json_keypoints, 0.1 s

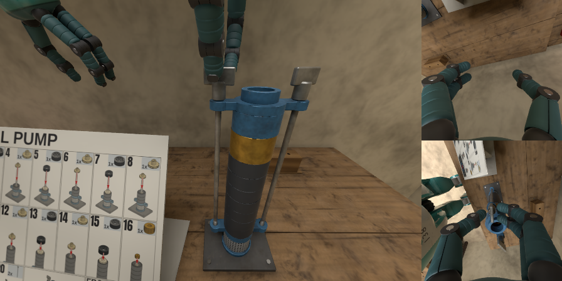R 364 -7 353, 0 1 -100, 98 -22 0, 18, tips 0 -18 145, 12 17 146, -12 17 147. L 502 242 333, 35 -15 -93, 37 93 -1, 74, tips 0 46 145, 12 -45 146, -12 -45 147. Base. Head 0 29. Camera 199 0 352, 88 0 -48, 0 -100 0
{"right": {"points": [363.8, -9.0, 473.1, 345.6, -3.2, 353.1, 382.7, -11.5, 353.1], "thumb": [0.0, -18.2, 145.5], "index": [11.5, 17.1, 146.5], "middle": [-11.5, 16.7, 146.8]}, "left": {"points": [460.6, 259.7, 444.0, 519.8, 285.3, 332.4, 485.0, 197.9, 333.5], "thumb": [0.0, 46.2, 145.4], "index": [11.5, -45.0, 146.4], "middle": [-11.5, -45.0, 146.6]}, "base": [0.0, 0.0, 0.000], "head": [-0.001, 0.504]}

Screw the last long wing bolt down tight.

{"right": {"points": [363.8, -9.1, 473.1, 350.1, -4.3, 353.1, 378.2, -10.4, 353.1], "thumb": [0.0, -13.2, 145.5], "index": [11.5, 12.1, 146.5], "middle": [-11.5, 10.7, 146.8]}, "left": {"points": [460.6, 259.5, 444.2, 519.9, 285.4, 332.6, 484.9, 197.4, 333.7], "thumb": [0.0, 46.5, 145.4], "index": [11.5, -45.3, 146.4], "middle": [-11.5, -45.1, 146.5]}, "base": [0.1, 0.0, 0.000]}
